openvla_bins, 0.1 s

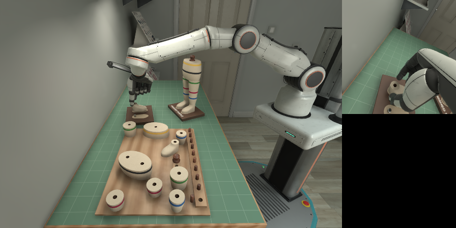R -198 -77 924, -22 82 52, 6 -52 85, 26, tips 21 34 177, 22 99 178, 9 61 105, -14 58 93, -31 56 84. Base. Camera 492, 1 -87 -50

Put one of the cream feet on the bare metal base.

128 131 126 128 128 116 48 128 128 128 128 128 128 128 128 128 128 128 128 128 128 128 128 128 128
